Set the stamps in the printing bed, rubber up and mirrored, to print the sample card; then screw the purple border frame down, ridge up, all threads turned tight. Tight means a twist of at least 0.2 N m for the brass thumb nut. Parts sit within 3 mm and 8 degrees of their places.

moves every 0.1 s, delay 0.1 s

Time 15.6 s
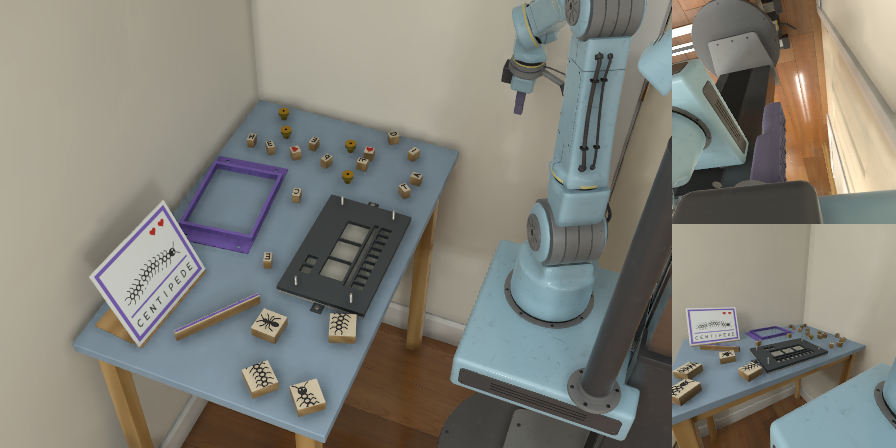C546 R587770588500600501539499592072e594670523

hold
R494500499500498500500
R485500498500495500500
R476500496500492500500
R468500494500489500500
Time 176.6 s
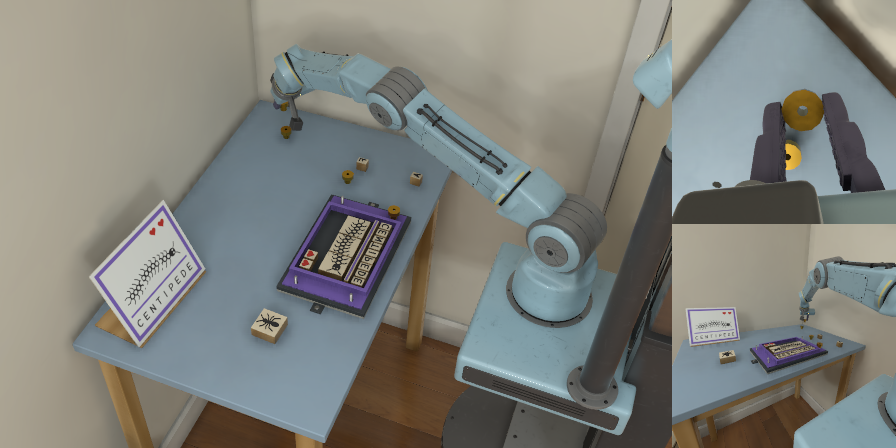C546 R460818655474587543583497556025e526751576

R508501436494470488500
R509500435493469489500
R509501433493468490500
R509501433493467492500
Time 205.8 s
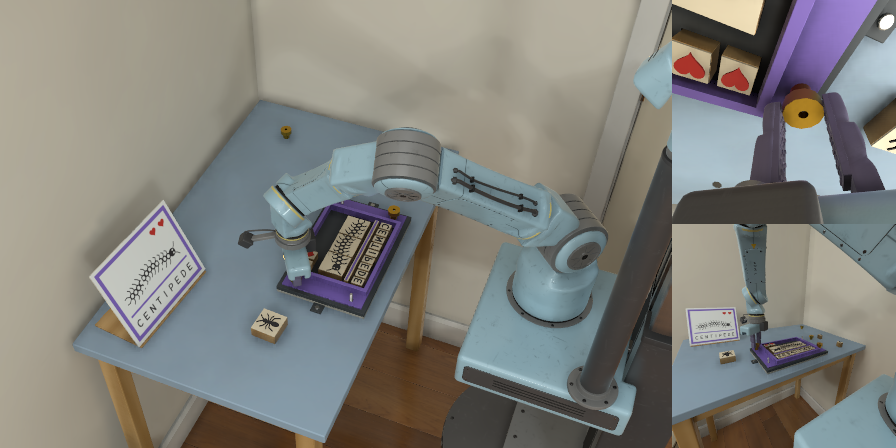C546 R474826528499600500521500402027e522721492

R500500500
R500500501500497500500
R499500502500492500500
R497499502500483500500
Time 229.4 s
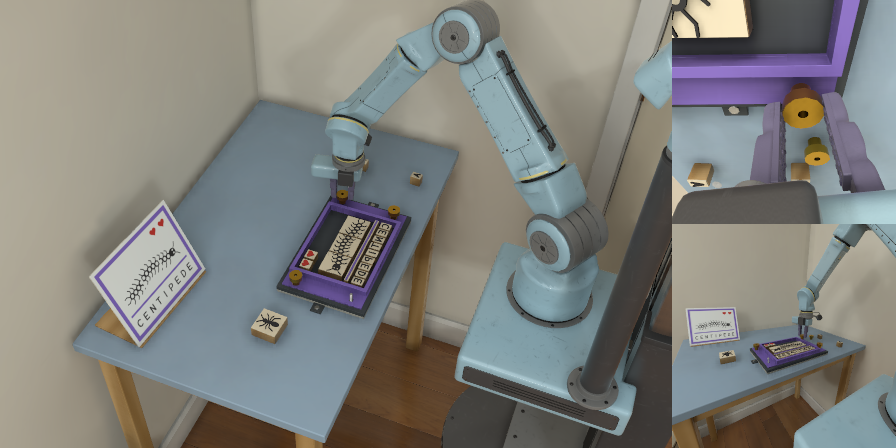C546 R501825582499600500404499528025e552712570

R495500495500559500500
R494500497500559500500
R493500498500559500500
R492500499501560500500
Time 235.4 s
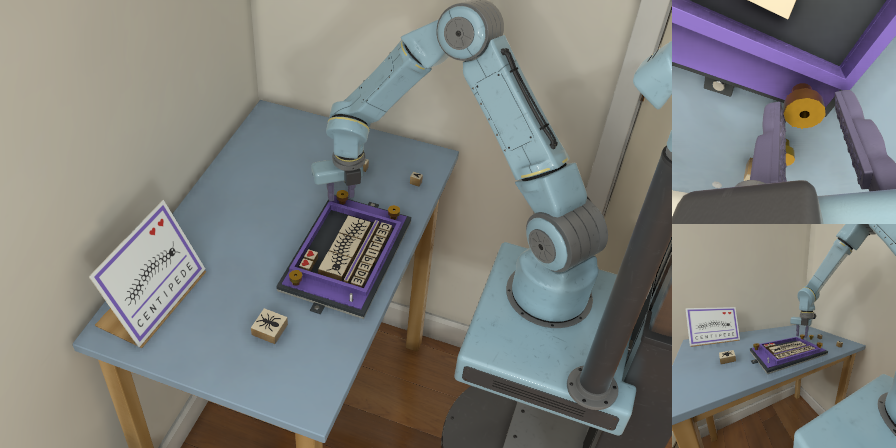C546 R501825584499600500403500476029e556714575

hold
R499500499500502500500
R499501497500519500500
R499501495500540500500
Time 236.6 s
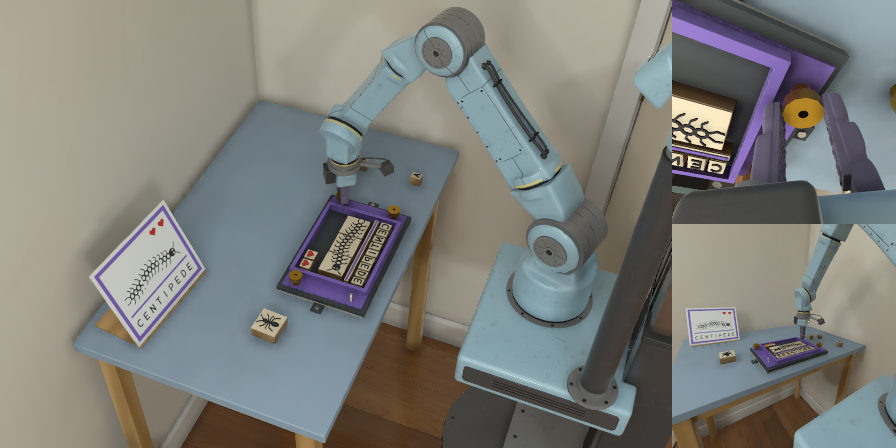C546 R499826580499600500489500599025e545710559

R493501502500559500500
R494501503500559500500
R495501505500559500500
R496501506500559500500
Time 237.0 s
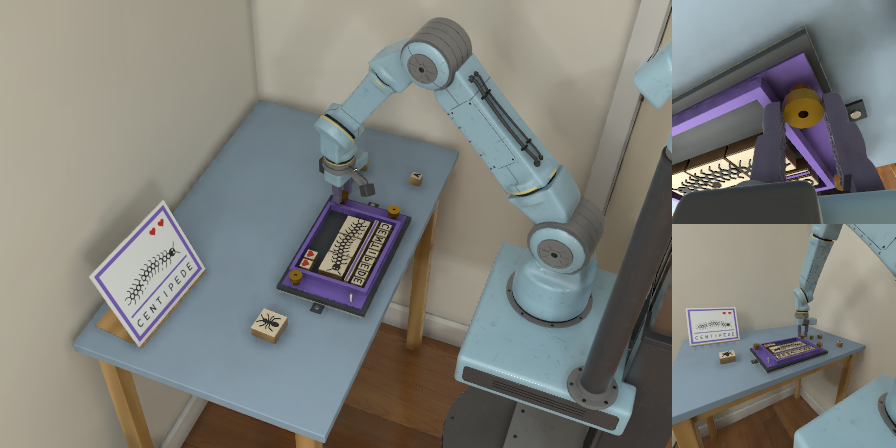C546 R496826581499600500569501572025e538711552

R497501506500558500500
R498501507500558500500
R500501507500559500500
R501501507500559500500
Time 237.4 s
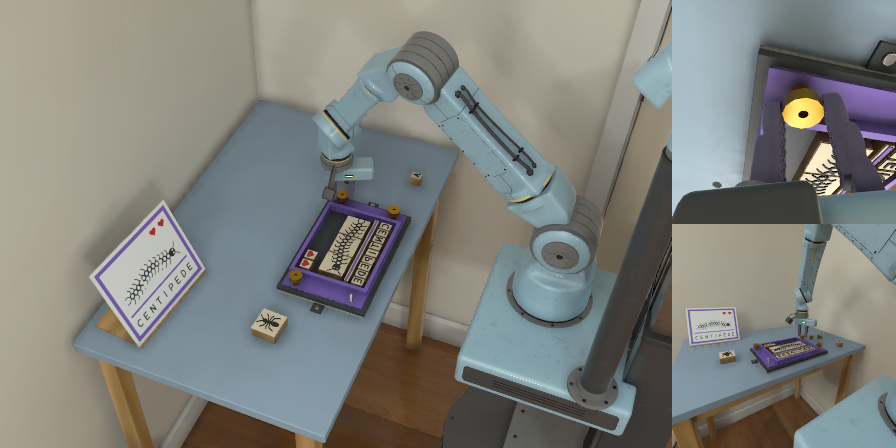C546 R495826583499600500600501494025e532713544

R503501506500559500500
R504501506500559500500
R505501504500558500500
R505501503500557500500
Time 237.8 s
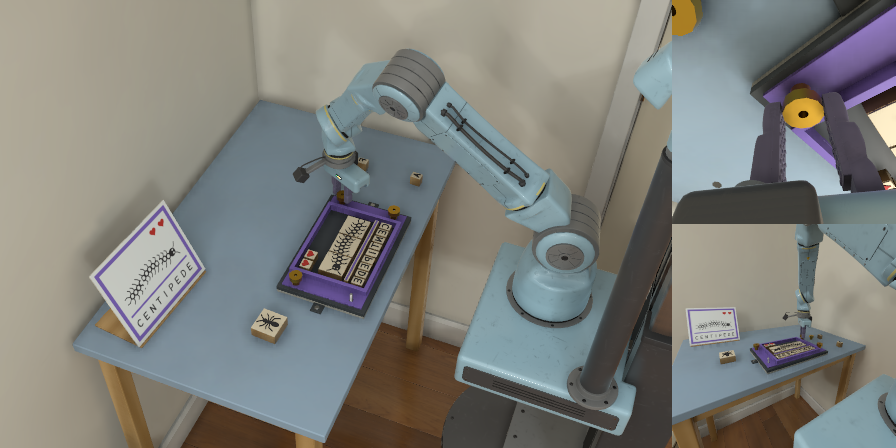C546 R496826586499600500558500419025e526717537

R506501502500558500500
R506501501500557500500
R504500500500541500500
R502500500500518500500
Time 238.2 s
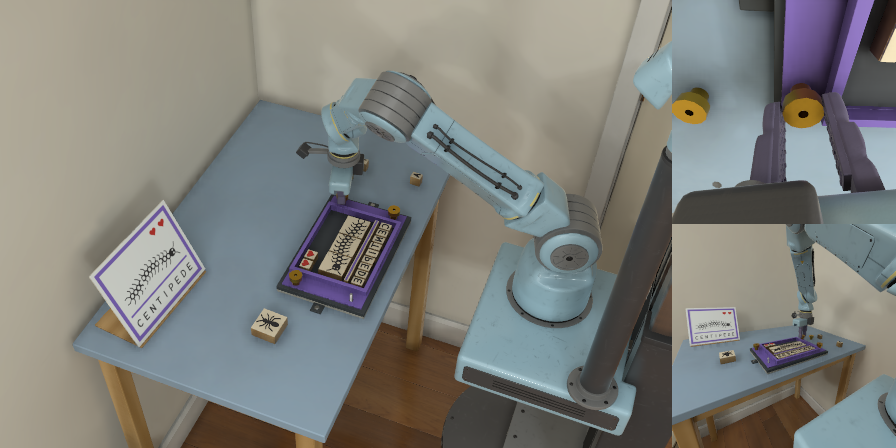C546 R499826586499600500479499402025e520722529

hold
hold
R500500500500500500510
hold
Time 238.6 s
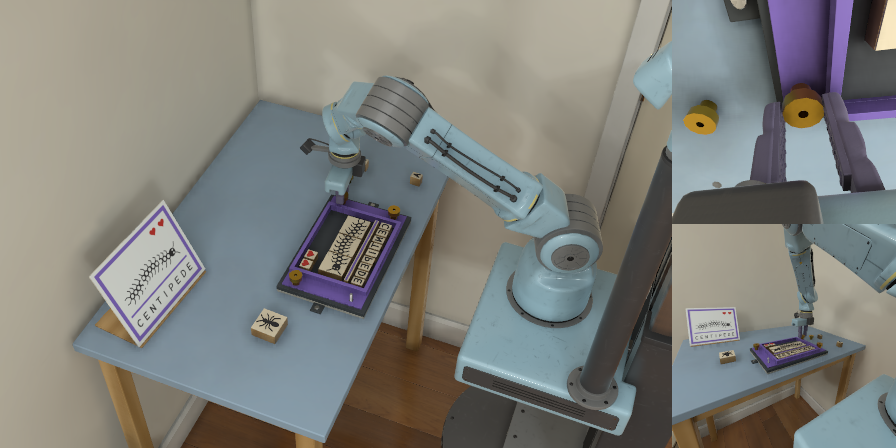C546 R499826586499600500472499404025e519723527

hold
hold
R500500501500498500500
R500500503500493500500
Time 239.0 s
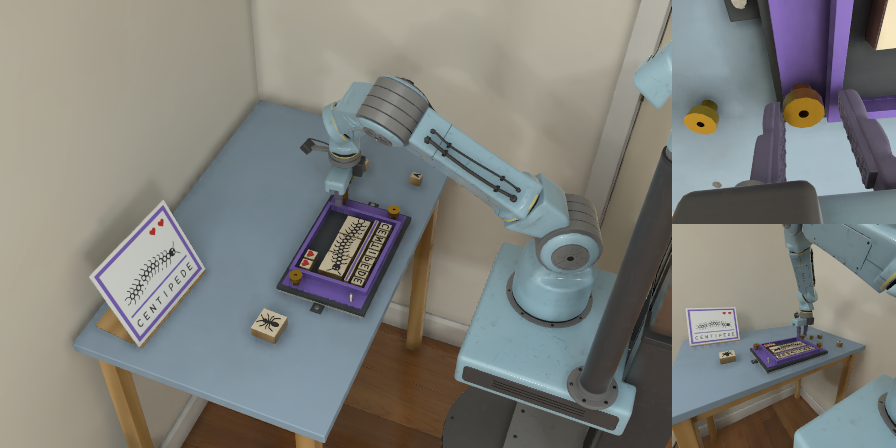C546 R499826586499600500472499404035e519723527

R499500504500485500500
R496500502500471499500
R494500500500458499500
R493500499500450500500
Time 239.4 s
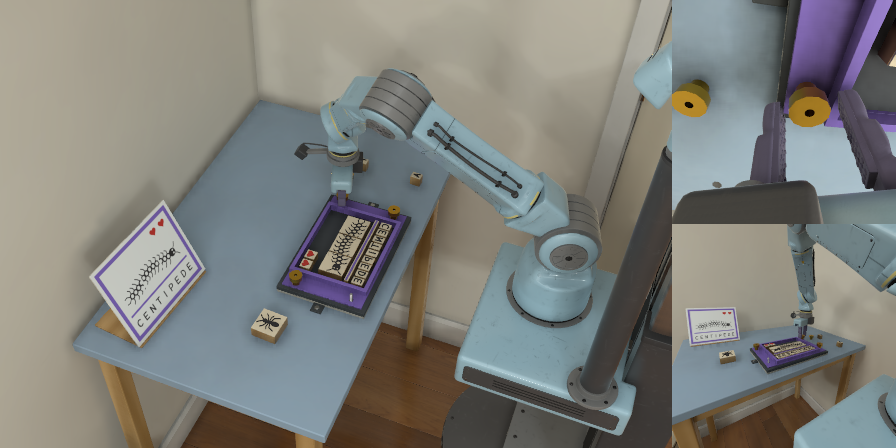C546 R498826587500600500504500400035e521721530

R493500498500447500500
R493500496500445500500
R494500494500446500500
R496500493500446500500
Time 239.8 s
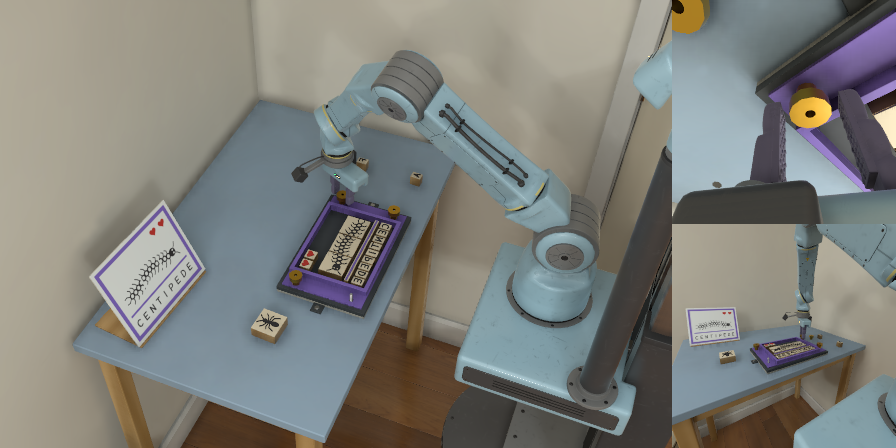C546 R495826586499600500574501433035e526717537

R497500493500446500500
R499500492500445500500
R500500492500445500500
R501500493500447499500
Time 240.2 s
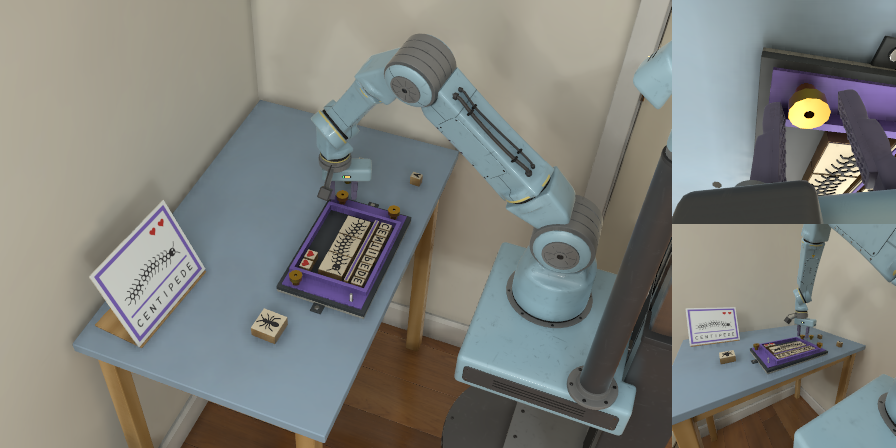C546 R494826583499600500600501509035e531714544

R503500493500446499500
R505500493500446500500
R506500494500446500500
R507500496500445500500
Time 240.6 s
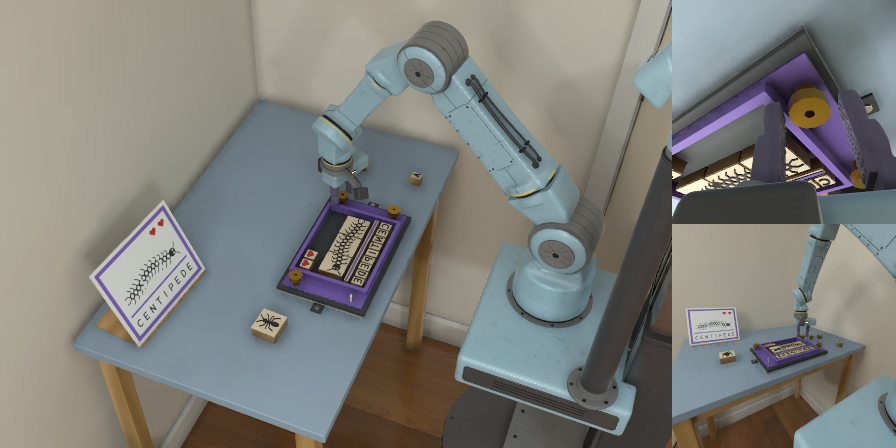C546 R496826580499600500562500578035e537711550

R508500497499446500500
R508500499500447500500
R507500501500447500500
R507499502500446500500
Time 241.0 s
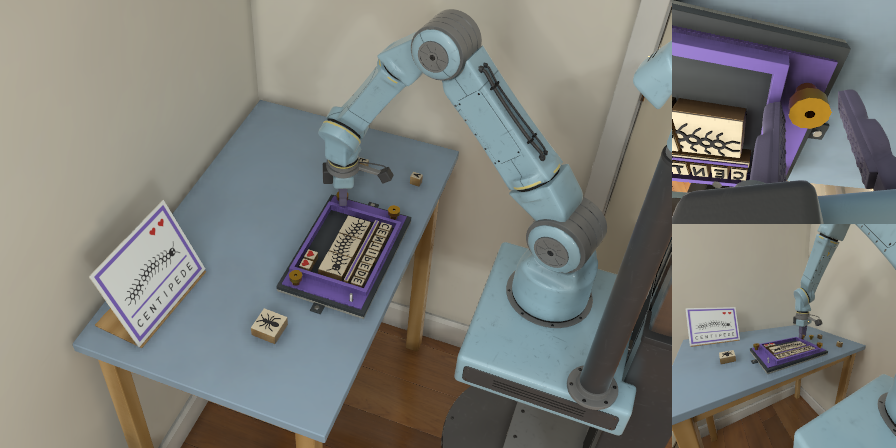C546 R499826579499600500486500599035e543710557

R507500504500446500500
R506500505500446500500
R505500506500446500500
R504500507499445500500
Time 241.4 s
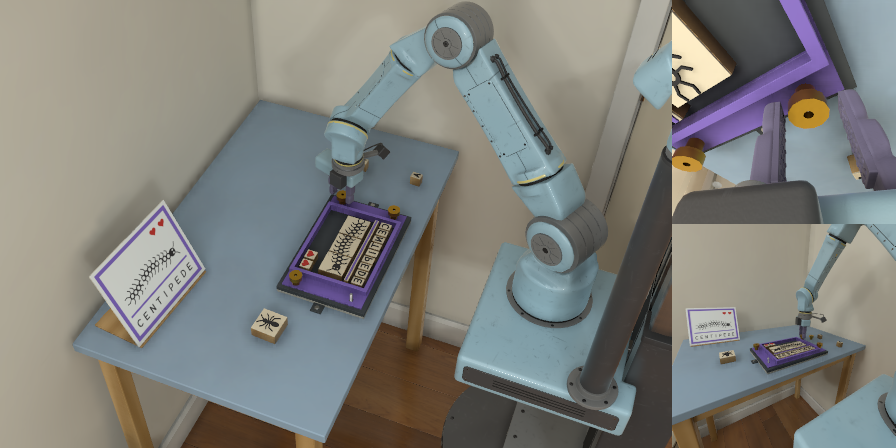C546 R501826581499600501418499557035e550711565

R502501507499448500500
R500501507500453500500
R498500505500463500500
R497500502500480500500
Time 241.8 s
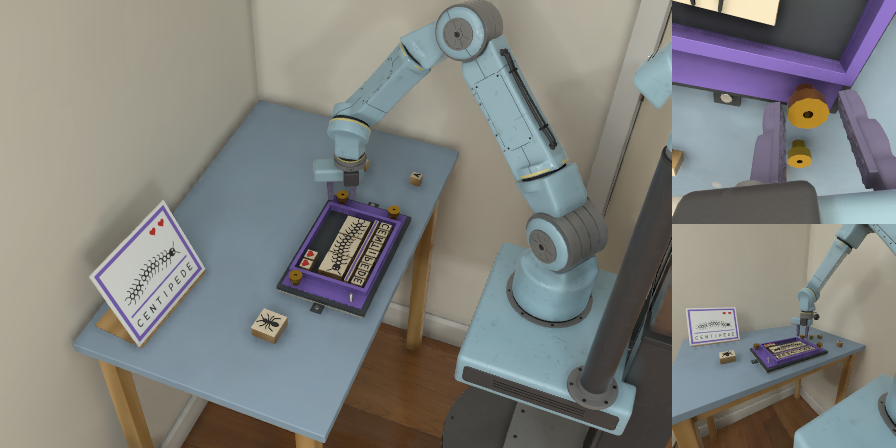C546 R502826584499600500401499487035e555713574

R498500500500494500465
hold
hold
hold
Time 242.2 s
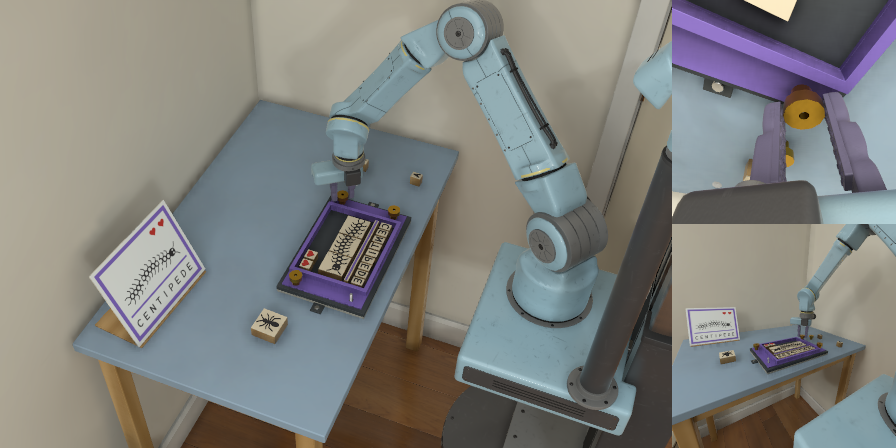C546 R502826584499600500403500476026e556714575

hold
hold
R500500499500507500500
R500500497500528500500
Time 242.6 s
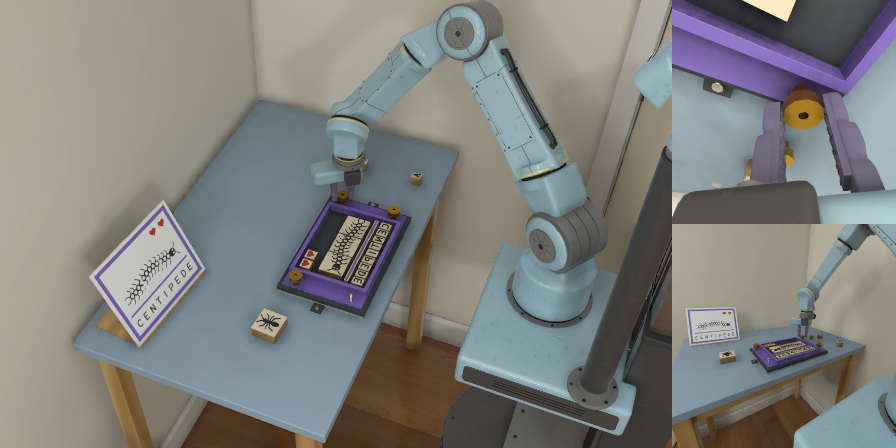C546 R501826584499600500403500477025e556714575

R499500495500547500500
R498500494500556500500
R497500495500558500500
R496500495500559500500
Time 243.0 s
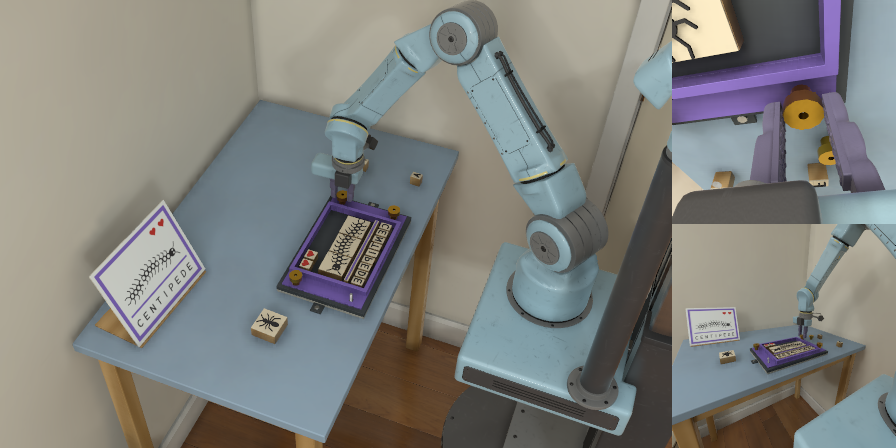C546 R501826582499600500411499545025e552712570

R495501496501558500500
R495501497501558500500
R494501498500559500500
R494500500500559500500
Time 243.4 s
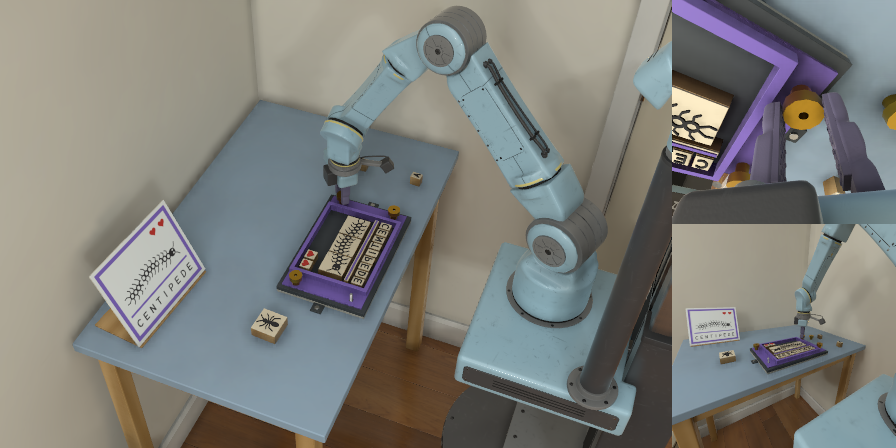C546 R499826580499600500477500597025e546710561

R494500501500557500500
R495501502500558500500
R495501503500559500500
R496501504500558499500
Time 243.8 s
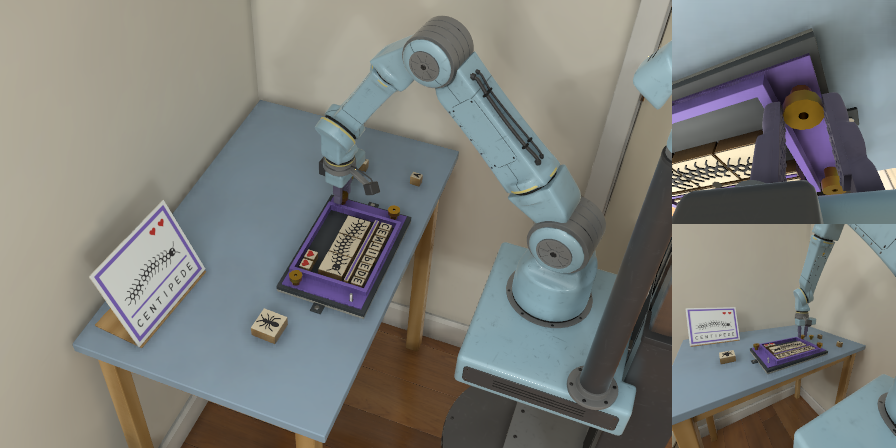C546 R496826581499600500560501580025e539711553

R497501505500557500500
R498501506500558500500
R500501506500558500500
R501501506500557500500
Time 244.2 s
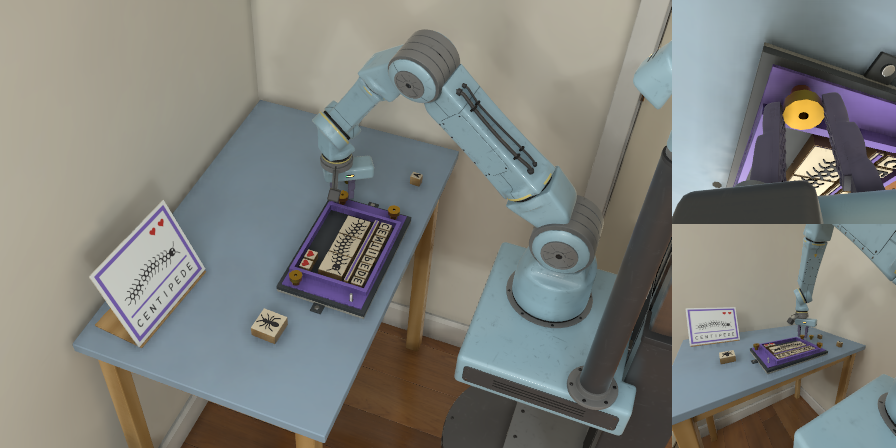C546 R495826583499600500600501506025e533713545

R502500506500558500500
R503500505500559500500
R504500504500558500500
R505500503500558500500
